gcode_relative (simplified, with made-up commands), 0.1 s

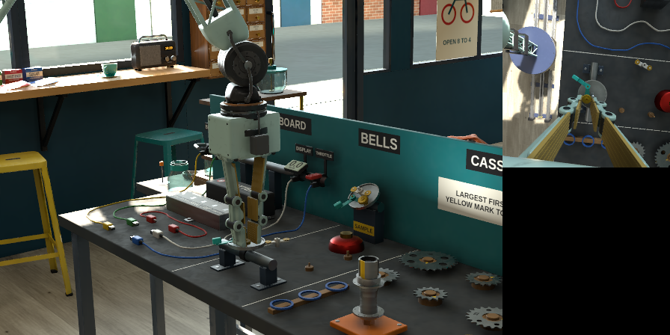R 607 -269 100, 0 0 -100, 100 -3 0, 22. Camera -331 -1554 616, 58 78 -23, 80 -60 -3

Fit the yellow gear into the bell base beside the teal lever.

G91 G1 X0.1 Y0.5 Z-0.7 A0.0 B0.0 C0.0 S13.6
